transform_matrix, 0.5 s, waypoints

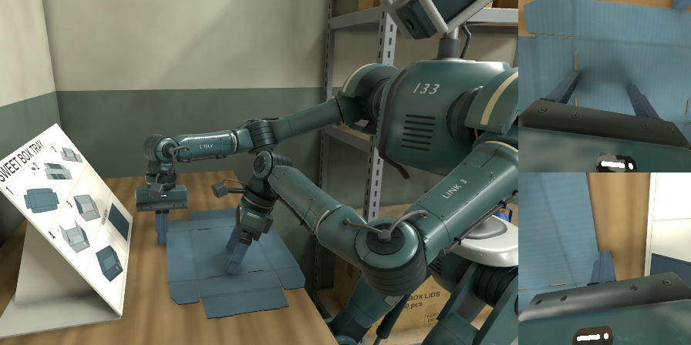R 606 -173 14, 6 10 -99, 100 7 7, 0. L 469 -43 17, 39 -9 -92, -22 -98 0, 90. Base. Camera 618 655 410, -27 -92 -29, -96 28 0
right matrix: -0.072 0.996 0.059 0.606 0.993 0.066 0.102 -0.173 0.098 0.066 -0.993 0.014; gripper: 0.000
left matrix: 0.894 -0.220 0.390 0.469 -0.202 -0.975 -0.088 -0.043 0.400 0.000 -0.917 0.017; gripper: 0.090
base: 0.000 0.000 0.000

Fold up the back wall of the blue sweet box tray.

right matrix: 0.018 0.998 0.054 0.602 0.935 -0.036 0.353 -0.174 0.354 0.045 -0.934 0.019
left matrix: 0.904 -0.207 0.374 0.469 -0.189 -0.978 -0.082 -0.040 0.383 0.004 -0.924 0.003
